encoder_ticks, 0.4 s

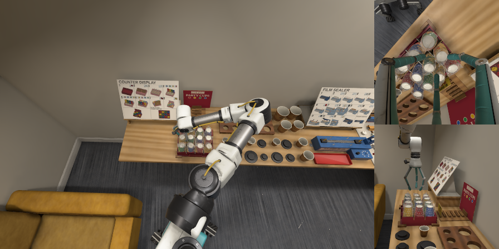R joints 81 103 -111 131 67 -67 76, 300 -513 156, 3 -5 -100, 74 -67 6, 61, tips 0 -37 199, 32 19 199, -32 19 199. Torso joints 514. Base. Head -59 60. Camera 6 -69 1217, 26 -43 -86, -86 -52 0
2966,3217,790,3542,2810,1290,2915,61,0,-37,199,32,19,199,-32,19,199,514,0,0,2048,1377,2725

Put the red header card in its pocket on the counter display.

3018,3231,823,3405,2855,1268,2826,62,0,-38,199,32,19,199,-32,19,199,514,0,0,2048,1377,2725
